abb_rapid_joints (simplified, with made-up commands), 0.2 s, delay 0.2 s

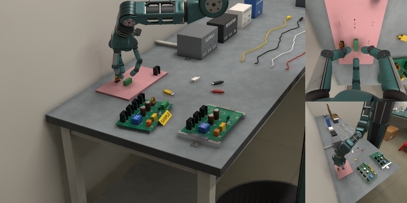R joints -15 27 63 -36 -72 -113, 558 66 59, 0 0 -100, -70 72 0, 31, tips 0 -24 153, 21 12 153, -21 12 153. Torso joints 780. Base. Camera -13 1522 763, 27 -84 -47, -96 -29 -4
MoveAbsJ [-15.1,26.6,63.4,-36.1,-72.1,-113.1], v10, fine, tool0;
g_MoveTo 30.8;
Set_thumb [0.0,-23.7,152.6];
Set_index [20.6,11.9,152.5];
Set_middle [-20.5,11.9,152.8];
Set_torso [780.3];
Set_base [0.0,0.0,0.0];

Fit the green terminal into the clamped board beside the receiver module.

MoveAbsJ [-15.2,26.4,63.4,-36.3,-71.8,-112.7], v10, fine, tool0;
g_MoveTo 30.6;
Set_index [20.7,11.8,152.5];
Set_middle [-20.6,11.5,152.9];
